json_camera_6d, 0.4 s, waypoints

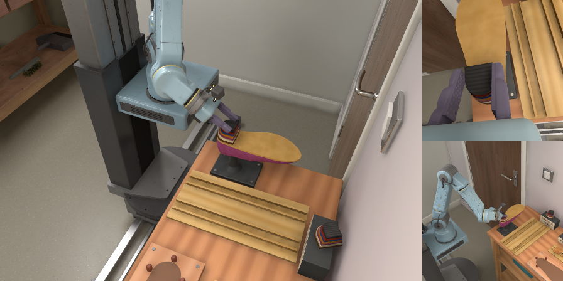R 42 -36 928, 77 62 18, -38 66 -65, 35. Base. Camera 1635, 1 -70 -71
{"arm": {"position": [0.042, -0.036, 0.928], "rotation": [0.517, -0.426, -0.742, -0.381, 0.662, -0.645], "gripper": 0.035}, "base": [0.000, 0.000, 0.000]}

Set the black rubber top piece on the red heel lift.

{"arm": {"position": [0.043, -0.031, 0.932], "rotation": [0.525, -0.423, -0.738, -0.380, 0.660, -0.648], "gripper": 0.025}, "base": [0.000, 0.000, 0.000]}
